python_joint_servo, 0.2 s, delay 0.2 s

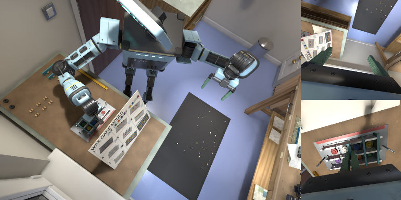R joints 78 53 -55 105 -107 102 -12, 477 -308 932, 0 1 -100, 84 -54 -1, 5. L joints 126 62 -54 108 -72 116 -156, 402 325 1279, 29 -17 -94, 51 86 0, 110. Torso joints 454. Base. Camera 783 -131 1974, -40 16 -90, -1 98 18
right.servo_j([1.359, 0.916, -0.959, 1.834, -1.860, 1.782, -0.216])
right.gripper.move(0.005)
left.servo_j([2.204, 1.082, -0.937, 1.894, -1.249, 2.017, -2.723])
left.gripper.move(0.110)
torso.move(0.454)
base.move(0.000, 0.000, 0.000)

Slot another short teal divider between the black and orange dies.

right.servo_j([1.343, 0.916, -0.969, 1.831, -1.881, 1.761, -0.220])
right.gripper.move(0.000)
